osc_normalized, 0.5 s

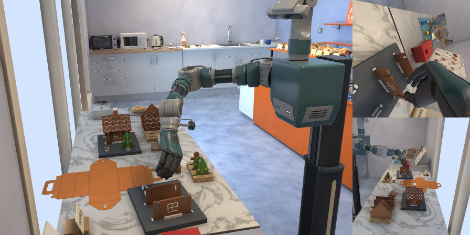R 554 52 127, 46 4 -88, -26 96 -9, 18, tips 14 30 125, 21 64 126, 4 63 125, -13 64 121, -28 66 110. Base. Camera 730 1060 630, -21 -93 -29, -97 22 -2

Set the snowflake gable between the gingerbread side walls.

[0.002, 0.005, 0.075, 0.000, 0.000, 0.000, 0.63, 0.000, 0.000, 0.000, 0.000, 0.000, 0.000, 0.000, 0.000, 0.000, 0.000, 0.000, 0.000, 0.000, 0.000, 0.000, 0.000, 0.000, 0.000]
